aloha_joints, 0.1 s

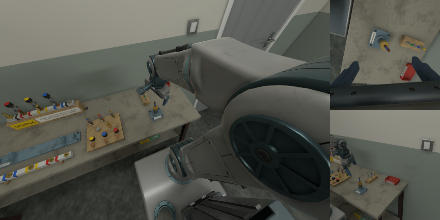R joints 0 -17 0 135 1 44 65, 381 3 246, 31 1 -95, 86 42 29, 110. Torso joints 512. Camera -9 121 664, 55 -24 -80, -40 -92 0
[0.001, -0.301, 0.004, 2.351, 0.010, 0.772, 1.129, 1.00, 0.512]

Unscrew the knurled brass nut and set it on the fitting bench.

[0.015, -0.270, 0.013, 2.341, 0.015, 0.769, 1.176, 0.64, 0.511]
